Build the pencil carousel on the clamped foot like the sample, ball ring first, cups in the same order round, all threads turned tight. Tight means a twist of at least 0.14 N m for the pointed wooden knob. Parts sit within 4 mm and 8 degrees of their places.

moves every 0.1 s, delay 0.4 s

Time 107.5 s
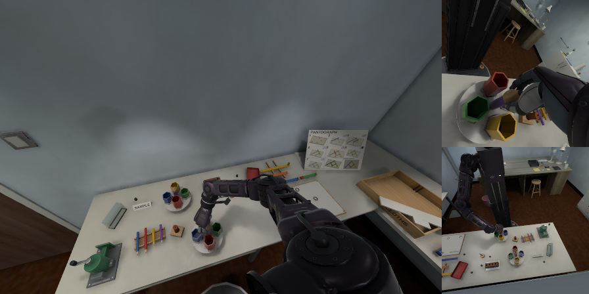C543 R481683314500600500457500410022t513521604i520556605m505556605r491536547l482535543e539605312 E469542

R501501499500555500500
R499500498500552500500e533508477
R499500498500550501500e527523460
R498500498500552501500
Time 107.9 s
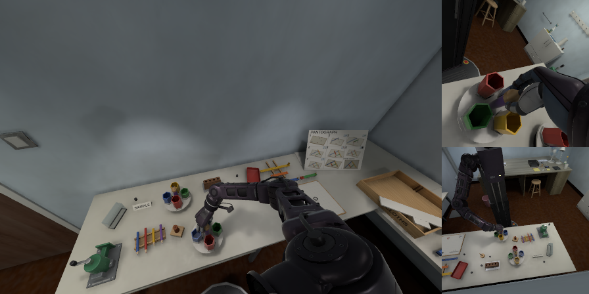C543 R481683314501600500423501436022t512522604i520556605m505556605r491536547l482535543e547606309 E469542

R498500498500554500500e506539434
R498500499501555500500
R499500500501556500500
R500500500501556500500
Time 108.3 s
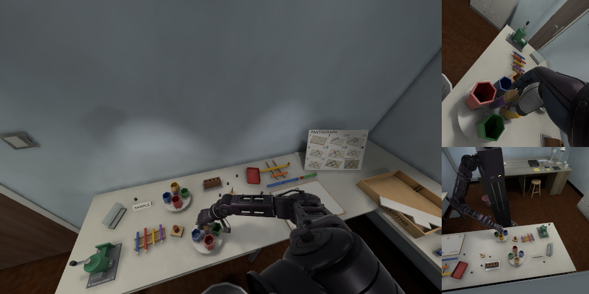C543 R481683313500600499400500505022t512522604i520556605m504556605r491536547l482535543e560610299 E469542

R500500500501556499500t505517496e453524437
R500501499500556498500e454514463
R500501500500554499500e453508477
R500500500501538499500
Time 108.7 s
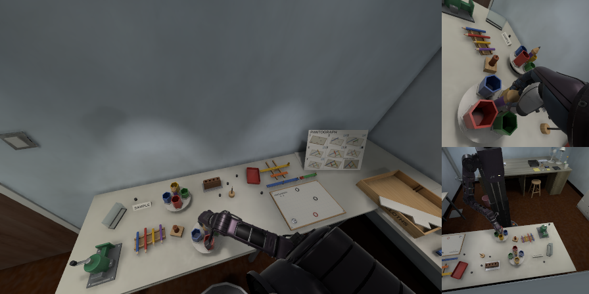C543 R480683314499600499433500574022t511521604i520555605m504556605r491536547l482535543e558626271 E469542

R500500499501517499500
hold
hold
Rt501517495i499490497
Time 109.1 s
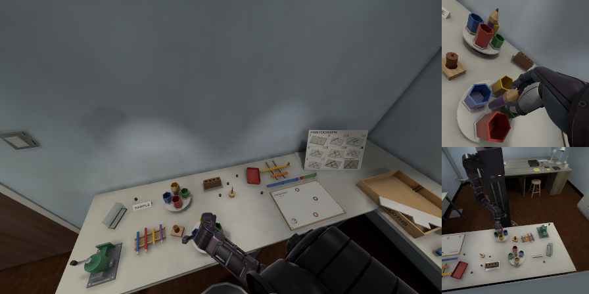C543 R481683314499600500502500600022t513521604i520556605m504555605r491536547l482535543e539633253 E469542

Rt501514496i499492498m500494498
R499500499500499500500t500506499i499496499m500497499
R499500500500496500500t500499500i500501500m500501500
R499500500500481500500t500497500i500503500m500503500
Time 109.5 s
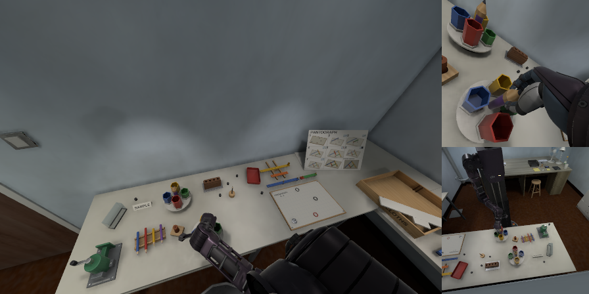C543 R481683314500600500510500600022t514522605i520556605m504555605r491536547l482535543e535633251 E469542

R499500500500461500500t500495500i500505500m500505500e544494528
R499500500500450500500t500495500i500506500m500507500r500499503l500500501
R500500500499446500500t499496500m501505500l500498505
R499500499499446501500t499499500i500502500r500498506l500499504
R498500499499446501500t499500500r500500504l500499502
